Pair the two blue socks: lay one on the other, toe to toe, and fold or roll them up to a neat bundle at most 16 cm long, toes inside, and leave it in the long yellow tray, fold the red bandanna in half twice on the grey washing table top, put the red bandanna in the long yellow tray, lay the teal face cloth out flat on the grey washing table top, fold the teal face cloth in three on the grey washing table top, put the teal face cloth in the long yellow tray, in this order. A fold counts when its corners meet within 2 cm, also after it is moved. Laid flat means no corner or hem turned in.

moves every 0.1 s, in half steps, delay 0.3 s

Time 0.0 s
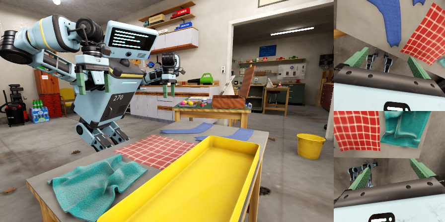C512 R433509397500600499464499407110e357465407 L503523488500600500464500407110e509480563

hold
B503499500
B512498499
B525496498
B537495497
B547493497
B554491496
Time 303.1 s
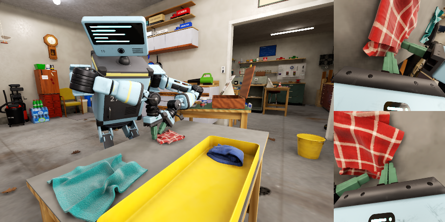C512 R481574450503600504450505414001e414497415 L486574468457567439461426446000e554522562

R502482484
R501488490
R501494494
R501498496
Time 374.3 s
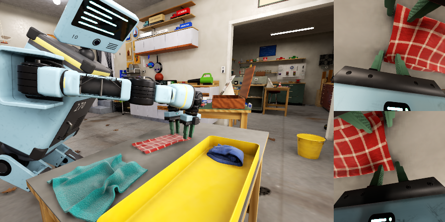C512 R526574450488599506575505566033e477509394 L509576469505599488427496432033e458516534

R500502500 L500502500
R500506500 L500504500
R498508500 L500506500
R498506500 L500506500
hold
R498508500500500500494 L500506498498500500494
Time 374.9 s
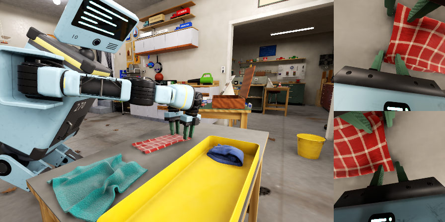C512 R526575450488599506575505566033e476509395 L509576469505599488427496432033e458516534

hold
R494506497500500502491 L496506497500500502493
R493506495 L495506495
R493506493500500502492 L495506495500500500491
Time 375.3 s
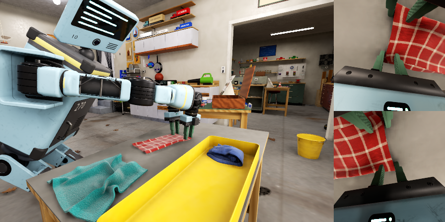C512 R526575450490599507575503566028e477509394 L510576469505599488427496432027e457516534

R493506493 L493506495
R495508493500500502495 L493508495500500500495
R495508493 L493508495
R495508493 L492506497
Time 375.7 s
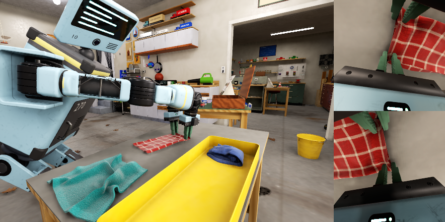C512 R525575449489599507575504566013e477509392 L509576468505599488427495432013e457517534

R493506491498500500500 L492508497
R495508491 L492508497502500502495
R497508494 L493508495
R499506494 L496508497
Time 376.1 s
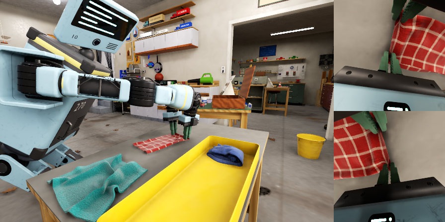C512 R523575449488599507575504566008e477510390 L508576466506599487427496432008e457517534

hold
hold
R501506496500500500497
hold
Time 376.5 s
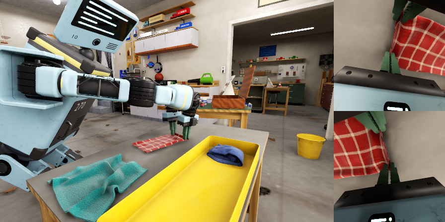C512 R523575448489599506575504566007e477510388 L507576466505599488427496432003e458517533

R501508496498500500497
hold
hold
R501508496500500500504
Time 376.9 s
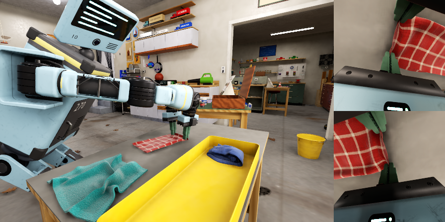C512 R523575448489599507575504566002e477510388 L507576466505599488427496432003e458517533

hold
hold
R499500494500500500490 L496500499
R497490492500500498500 L492490497502502498500
R492474487503500494500 L487476492505502495500
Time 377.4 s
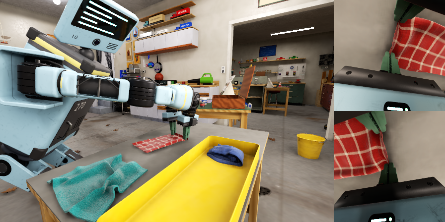C512 R522575448489599507575504566002e478510388 L507576466505599488427495432003e458517533

R482460481505500493500 L480462487509502491500
R471452474507500491500 L469452479509502491500
R464450467510502489500 L460450470509502491500
R457456460510502487500e491474404 L454456465512502490500
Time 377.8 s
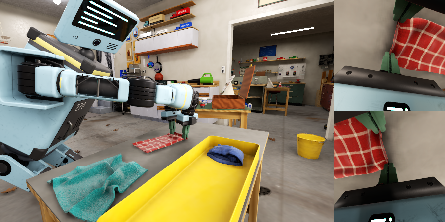C512 R521572447490599508575502566002e478508383 L506573465507599489426498432002e458516534

R450462455510504487500 L447464460512502488500
R442472452512504488500 L441474457512500488500e515476466
R438480449512504486500 L438482455514500488500
R439490447512504486500 L438492455514502488500
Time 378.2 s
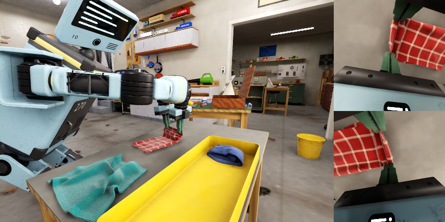C512 R514562441499599515575491566002e478504365 L498563459515599496426509434002e460510531

R440500449512504488500 L440500455512502488500
R444512452510504487500 L441512457510500487500
R446520452508504487500 L445520460510500489500
R450524457508502489500 L449526463509502491500
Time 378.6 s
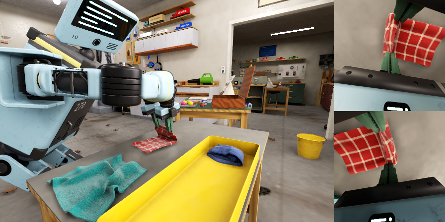C512 R501558430509597524575478562002e472502344 L485559449525597505427522436002e463507522

R455528461507502491500e457510446 L452530465509502491500e503496438
R463532464507504491500 L458534470507500493500e502484440
R466534469505504493500 L463534473507500493500e500496445
R471532474505502495500 L471532480e496512457
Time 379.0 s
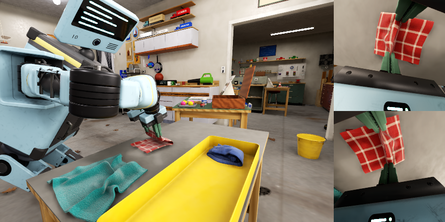C512 R488561421518594531574467559002e462506329 L474562440534593512429533438002e465509509

R479526479503502494500 L476528485505500497500
R488518484 L483522490
R495512489501502496500 L491512493
R499506494 L496506497
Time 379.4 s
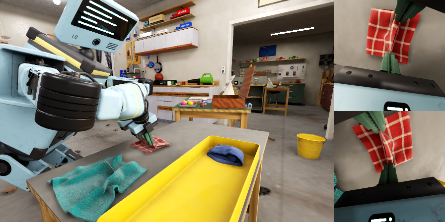C512 R481567415523591534573461556002e455509320 L466568434539591516431540440002e465508498

hold
hold
hold
R503500496500498500500 L494504497500498500500
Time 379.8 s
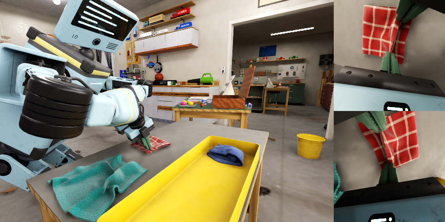C512 R478571413525590536572458555002e452510318 L464572432540590517431542441002e464509495

R503502496500494500500 L491504493500494500500
R501502494500492498500 L486504486502490502500
R501502494500488498500 L480504483502488502500
R499504494500488500500 L480506483500488502500
R501504494498490500500 L486508486500490502500
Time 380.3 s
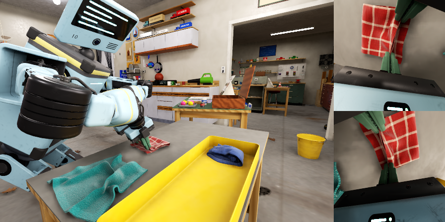C512 R478571413524590536571458557002e451510318 L463572431541590518433542439002e464510493

L491508493500494502500
R505502497 L494508497500496500500
R504502499500500498500
hold
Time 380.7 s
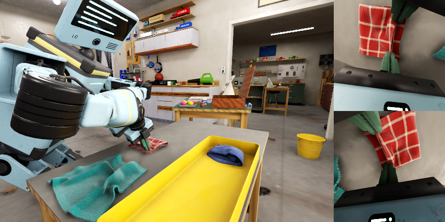C512 R477572412520590538566458563002e450510317 L459573427538590521438542434002e463513488

R505500497 L498502500
hold
hold
hold
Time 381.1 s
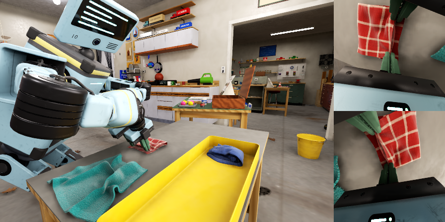C512 R477572412520590539565458564002e450510316 L459574427539590522439543433002e462513487

R504502499
R504502499498500500510 L498502500500500502510
R504504499498500500506 L498504500499500504505
hold
R502500500500502500505 L502500500500500502507
R502498500498500502508 L502498500500500502509
hold
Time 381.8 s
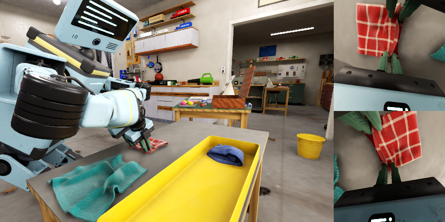C512 R478573412520590538565459564006e450510317 L459574427538590522439542433005e462514487

hold
hold
R500500500498500502500 L500500502498500502500
R498500500495500503500 L500500500493500505500
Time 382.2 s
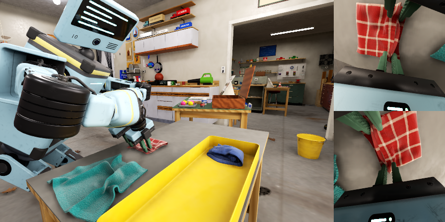C512 R478573412519591537565460564014e451510317 L459574427537590522438541433013e462514487

R497500495491500509500 L497500495488500510500
R491502491484500516500 L491500491484502516500
R484502484481498520500 L484502484481502520500
R480500481481498520500 L479500479481502520500
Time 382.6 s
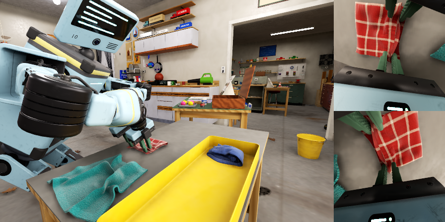C512 R478573412518592535566463565014e452510318 L459574427534592519437537431014e463514489

R481492477484498516500 L477492479486502514500
R485480480488498510500 L478480481491502509500
R490464482 L482466485493500505500e503486494
R494456487498500502500 L485456492
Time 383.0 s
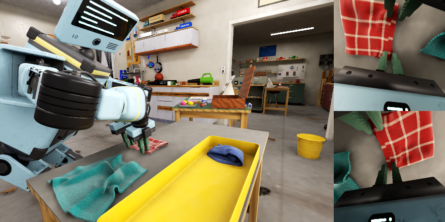C512 R474573408504597522569481570014e456508321 L455574423522597506433519429014e463517494

R497462492 L491462495
R501474494 L494476497
R501488496 L498486500
R500494500
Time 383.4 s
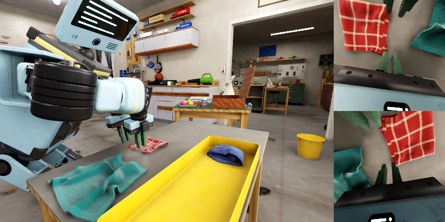C512 R472565404501598518569486571014e455504320 L451566420519598501432514428014e463515493

hold
R500500500 L500500500
hold
hold
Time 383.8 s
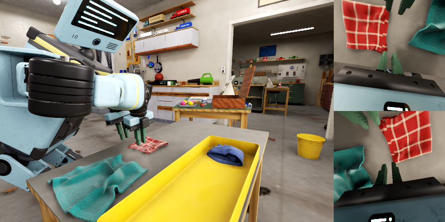C512 R472562404501598518569486571014e454502319 L451564420519598502432514428014e463514493

R498500502498500500497e505492505 L507498509497500504500
R494500503496502499495 L517498521495500509496
R485502506494502499500 L529496536492498515500
R481502507490502499500 L537492550491498519500
R479502509488502496500 L545490557489498523500
R477502509490504497492 L546492561487496522491
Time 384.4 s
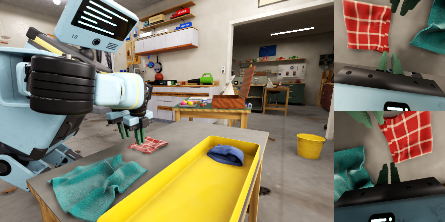C512 R472562404501599517570487571008e455501320 L452563422515599500432510428009e464514496

R474504513490504497500 L548494561489496521500
R471508520490502497500 L548498559491498519500
R463514533 L549506557492498513500
R457518547496500499500 L549516557495498507500e485500552
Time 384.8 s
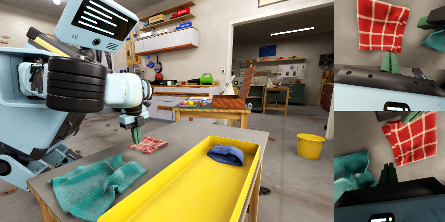C512 R467563406504599510571491570000e459501324 L461562434500600491433494426000e462517515

R454522554 L549520553
R456522552 L548524549
R464522541 L535530537
R478522529e517514539 L521534523
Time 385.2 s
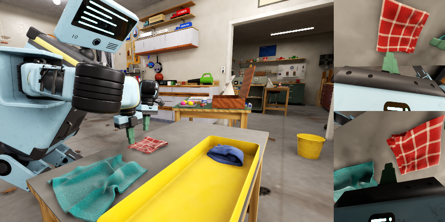C512 R459566413505600505572493569000e466504334 L472563447490598486435482426000e459518529

R490522513 L509538507
R497518504 L502536500
R498512500 L498526498
R500508500 L498516498
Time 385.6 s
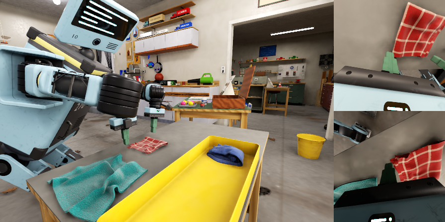C512 R452571422505600504572493569000e472509347 L479569455489598485435482426000e456520534

L500508500
L500504500
hold
hold
